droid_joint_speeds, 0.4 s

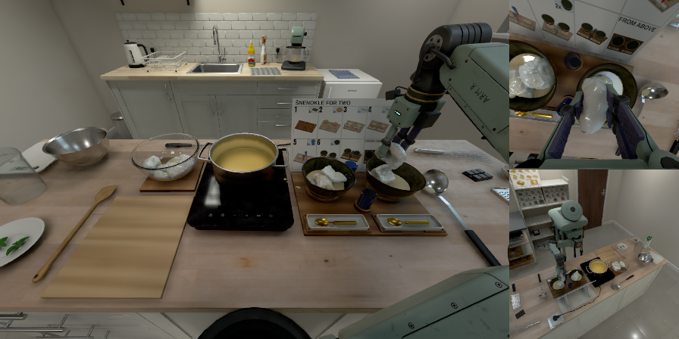R joints 82 113 -76 74 -74 102 -15, 672 -378 168, 11 -7 -99, 21 -97 9, 33. Torso joints 619. Base. Head 0 40. Camera 241 0 458, 77 0 -64, 0 -100 0

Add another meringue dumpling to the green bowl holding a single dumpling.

[0.01, -0.06, -0.11, -0.25, -0.12, -0.05, -0.08, 0.73, 0.000, 0.000, 0.000, 0.000, 0.00, 0.00]
